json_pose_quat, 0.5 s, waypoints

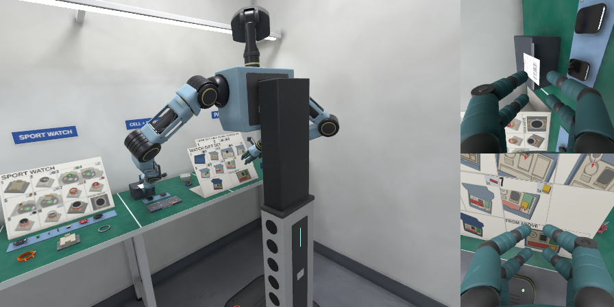R 348 -202 156, 73 15 -67, 19 -98 -1, 14, tips 19 -15 131, 19 15 131, -19 15 131, -19 -15 131. L 584 343 103, 86 -2 -50, -50 1 -87, 23, tips 19 20 131, 19 -20 131, -19 -20 131, -19 20 131. Base. Camera -595 654 506, 77 -60 -23, -63 -77 -8
{"right": {"position": [0.348, -0.202, 0.156], "rotation": [0.042, -0.909, -0.088, -0.406], "gripper": 0.014, "thumb": [0.019, -0.015, 0.131], "index": [0.019, 0.015, 0.131], "middle": [-0.019, 0.015, 0.131], "ring": [-0.019, -0.015, 0.131]}, "left": {"position": [0.584, 0.343, 0.103], "rotation": [0.348, -0.606, 0.619, -0.358], "gripper": 0.023, "thumb": [0.019, 0.020, 0.131], "index": [0.019, -0.020, 0.131], "middle": [-0.019, -0.020, 0.131], "ring": [-0.019, 0.020, 0.131]}, "base": [0.000, 0.000, 0.000]}

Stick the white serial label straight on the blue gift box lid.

{"right": {"position": [0.348, -0.203, 0.156], "rotation": [0.043, -0.909, -0.088, -0.406], "index": [0.019, 0.015, 0.132]}, "left": {"position": [0.615, 0.337, 0.086], "rotation": [0.348, -0.606, 0.620, -0.358], "thumb": [0.019, 0.019, 0.131]}}
